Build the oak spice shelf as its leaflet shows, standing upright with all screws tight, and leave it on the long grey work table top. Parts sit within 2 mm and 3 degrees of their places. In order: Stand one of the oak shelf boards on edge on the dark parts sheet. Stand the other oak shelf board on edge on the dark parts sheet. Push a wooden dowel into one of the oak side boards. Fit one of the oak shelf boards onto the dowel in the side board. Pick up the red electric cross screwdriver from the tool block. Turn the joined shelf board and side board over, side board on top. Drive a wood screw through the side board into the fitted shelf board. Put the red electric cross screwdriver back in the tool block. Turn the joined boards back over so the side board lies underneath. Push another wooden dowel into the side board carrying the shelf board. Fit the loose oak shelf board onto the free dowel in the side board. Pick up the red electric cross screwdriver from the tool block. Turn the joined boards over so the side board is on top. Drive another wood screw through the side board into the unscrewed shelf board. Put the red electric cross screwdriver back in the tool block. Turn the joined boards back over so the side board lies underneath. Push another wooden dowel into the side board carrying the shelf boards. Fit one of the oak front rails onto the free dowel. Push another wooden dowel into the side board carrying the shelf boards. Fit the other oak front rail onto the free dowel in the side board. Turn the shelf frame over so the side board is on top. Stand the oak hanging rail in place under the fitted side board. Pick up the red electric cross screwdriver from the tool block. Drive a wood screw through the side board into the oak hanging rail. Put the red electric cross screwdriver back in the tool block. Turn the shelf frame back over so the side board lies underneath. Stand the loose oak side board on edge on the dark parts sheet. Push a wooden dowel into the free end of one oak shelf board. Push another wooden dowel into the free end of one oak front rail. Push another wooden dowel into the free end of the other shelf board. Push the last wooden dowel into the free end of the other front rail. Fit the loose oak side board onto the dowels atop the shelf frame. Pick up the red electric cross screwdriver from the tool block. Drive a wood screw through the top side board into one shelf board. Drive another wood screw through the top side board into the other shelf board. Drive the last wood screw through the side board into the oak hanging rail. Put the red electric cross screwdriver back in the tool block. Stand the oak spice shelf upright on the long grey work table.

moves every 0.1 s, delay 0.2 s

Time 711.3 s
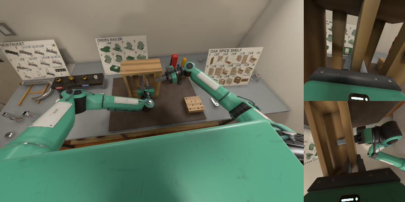C558 R506622370404526487514500401018e616615304 L487638383488500599599499512018e410600311 E491558

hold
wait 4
R500499502500504500500
R500499501500502500500
R500499501500501500500
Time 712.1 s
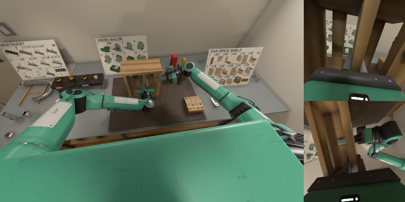C558 R506622370404526487514500401018e616615304 L487638383488500599599499512018e410600311 E491558

R499499500500500500500
R499499500500499500500
R499499499500499500500
hold
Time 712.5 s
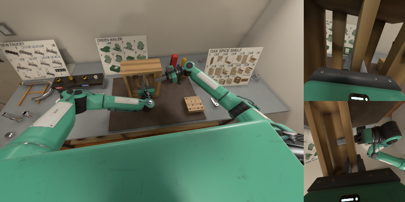C558 R506622370404525485516500401017e615615305 L487638383487500599599499513018e410601311 E491558

hold
R499499499500500499522
hold
hold
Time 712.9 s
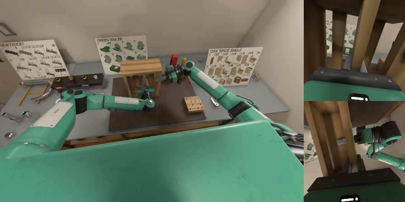C558 R506622370405525484517500401017e615615305 L487638383487500599599499513018e411601311 E491558

hold
hold
hold
hold
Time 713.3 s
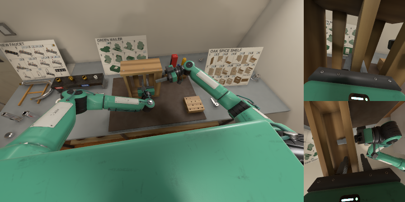C558 R506622371405526484517500401039e615615305 L487638383487500599599499513018e411601311 E491558

hold
R500498498
R507496499
R517494501
R529491504
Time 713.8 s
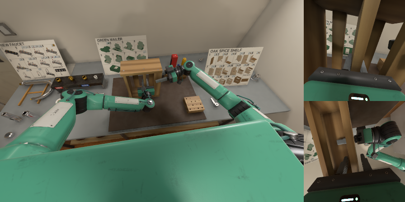C558 R506622370405526484517500401039e615615305 L487638383487500599599499513018e411601311 E491558

R537487506
R541483506e519485496
R541479505e519483497 L499497498
R541475506e517483497 L499489498
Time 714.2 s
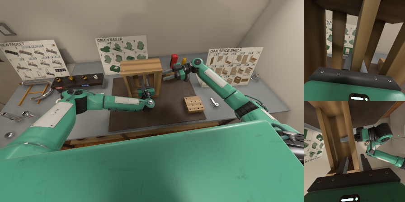C558 R520618373405526484517500401039e621612303 L487638383487500599599499513018e411601311 E491558

R539473505e514484498 L499477498
R531477503e511486499 L499457499
R522482500 L498443499
R511490499 L493440496504500497500
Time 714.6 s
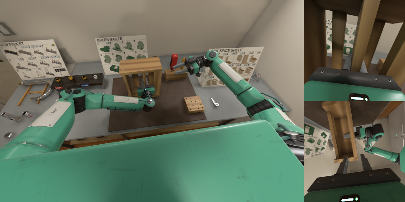C558 R537608375405526484516500401039e629604300 L487634382486503599599498514018e410600311 E491558

L487446493504500492500
L475457487505500487500e471487493
L465466482505500483500e463492486
L458473478505499484500e459496480
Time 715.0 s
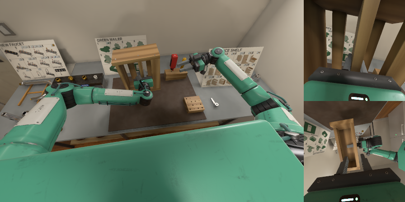C558 R541605376405526484517500401039e632601300 L483613380486504599598489514018e402591312 E491558

L455479476505499487500e458496476
L455483476504499489500e457495472
L455486476504500489500e457493469
L454487476504499490500e458492466
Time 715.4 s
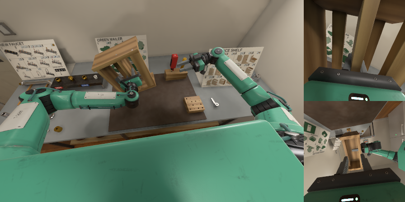C558 R542605376405526484517500401039e632601300 L466605371486503599592463514018e386590304 E491558

L453488475504499491500e459490463
L453488475503499491500e460487460
L454490475503500491500e462486456
L454490475504499492500e464485453
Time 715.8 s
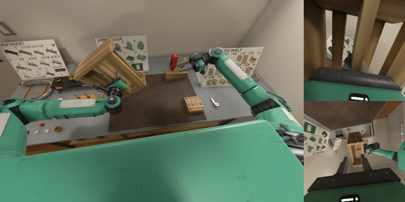C558 R542605376405526484517500401039e632601300 L447602361486503599584447513018e367587289 E491558

L454492475504499493500e467484450
L454493475503499492500e470480448
L454494475502499491500e475479446
L454494474503498491500e478477445
